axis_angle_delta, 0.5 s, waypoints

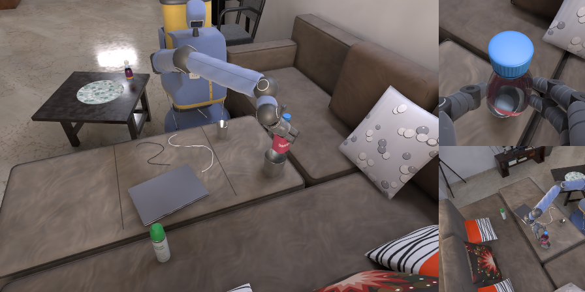R 947 125 275, -33 58 -75, 87 50 1, 62, tips 0 -47 177, 15 39 178, -15 36 178. Camera 1680 -454 1018, -68 26 -68, 35 94 1

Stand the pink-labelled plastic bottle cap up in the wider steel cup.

position: -2.2 0.9 -0.2; rotation: -0.21 0.81 -0.54 1.5; gripper: 4.7; thumb: 0.0 1.0 -0.1; index: 0.0 -0.8 -0.1; middle: 0.0 -0.7 -0.1
